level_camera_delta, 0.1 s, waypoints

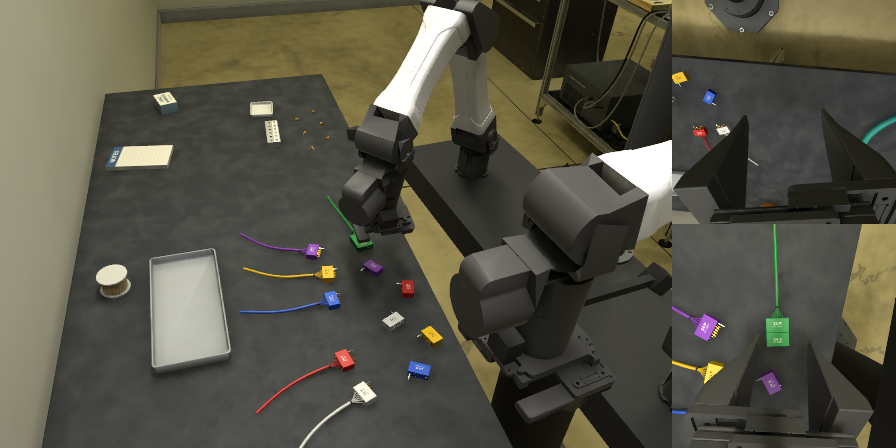R 57 656 880, -8 94 33, 96 -2 29, 50. L 241 531 412, 1 100 5, 38 5 -92, 75. Camera 736, 0 61 79, 100 0 0

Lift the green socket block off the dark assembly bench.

R497525495503489499500
